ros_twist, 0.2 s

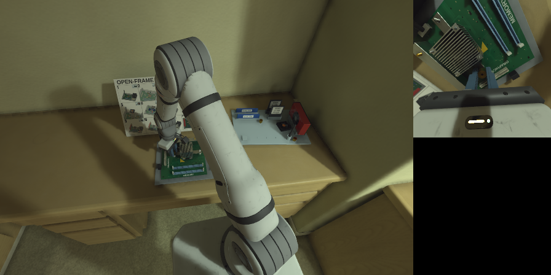R 529 198 53, 0 0 -100, -80 60 0, 18. Camera -1 136 778, 63 -12 -77, -19 -98 0

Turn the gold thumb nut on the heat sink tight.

twist: {linear: {x: 0.000, y: 0.000, z: 0.000}, angular: {x: 0.00, y: 0.00, z: 0.00}}
gripper: {position: 0.033}
